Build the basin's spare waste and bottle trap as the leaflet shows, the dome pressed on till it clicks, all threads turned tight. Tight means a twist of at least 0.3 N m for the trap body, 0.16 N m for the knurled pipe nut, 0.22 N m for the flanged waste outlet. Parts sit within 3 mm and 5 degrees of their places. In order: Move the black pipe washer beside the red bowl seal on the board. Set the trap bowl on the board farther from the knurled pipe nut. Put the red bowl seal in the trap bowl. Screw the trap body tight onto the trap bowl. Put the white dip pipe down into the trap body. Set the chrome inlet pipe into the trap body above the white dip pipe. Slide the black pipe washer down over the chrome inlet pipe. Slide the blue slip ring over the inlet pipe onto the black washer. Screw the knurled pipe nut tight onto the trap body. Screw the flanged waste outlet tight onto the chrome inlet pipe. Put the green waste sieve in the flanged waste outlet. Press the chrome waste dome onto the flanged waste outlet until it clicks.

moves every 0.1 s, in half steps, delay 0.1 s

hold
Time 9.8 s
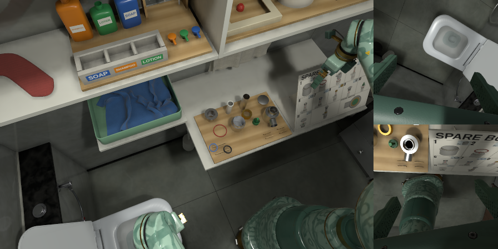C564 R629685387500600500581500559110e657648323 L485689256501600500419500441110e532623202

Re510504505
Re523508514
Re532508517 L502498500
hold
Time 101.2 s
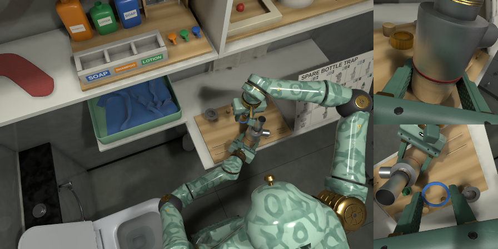C564 R560709361499600500401499489039e632656342 L577761362556524579581500442061e484742281

R582512502
R564518500
R536514500
hold
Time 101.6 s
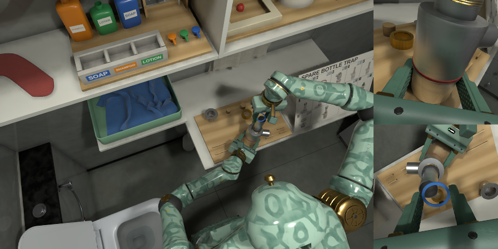C564 R575712361500600500401500489039e644658338 L577761362556524579581500442061e484742281

hold
hold
R500506498502500500500
R500514496
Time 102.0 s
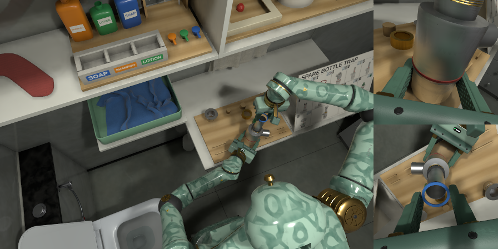C564 R576712361500600500401500489039e644659338 L577761362556524579581500442061e484742281

R500516496502500498500
R500514498
R498510498
hold
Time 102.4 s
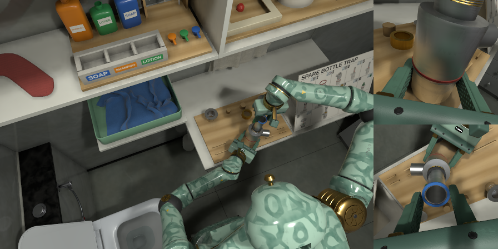C564 R576716360501600501401501489039e644660339 L577761362556524579581500442061e484742281

hold
hold
R500522500
R500546500
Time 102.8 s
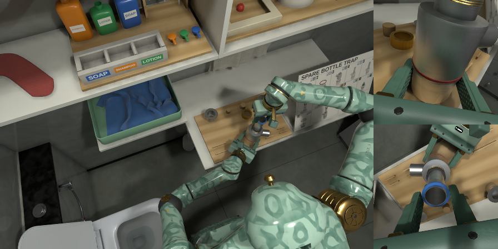C564 R576718360501600501401501489039e644661339 L577761362556524579581500442061e484742281

R502562498
R500562498e499526508
R500554498e504520504
R500540500
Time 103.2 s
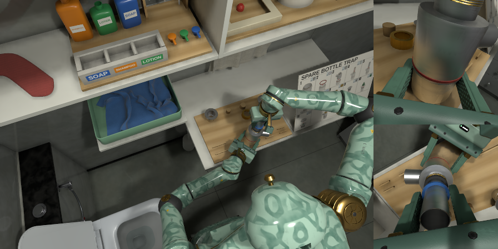C564 R576731360501600501401501489039e644666341 L577761362556524579581500442061e484742281

R500522498
R500506498
hold
hold
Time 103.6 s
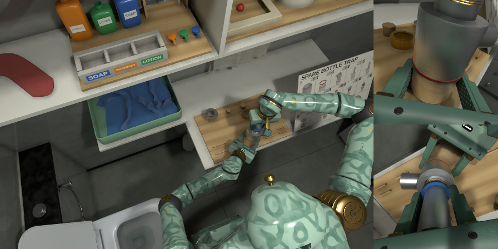C564 R576734360501600501401501489039e644668341 L577761362556524579581500442061e484742281

R500498500500500500513
hold
hold
hold
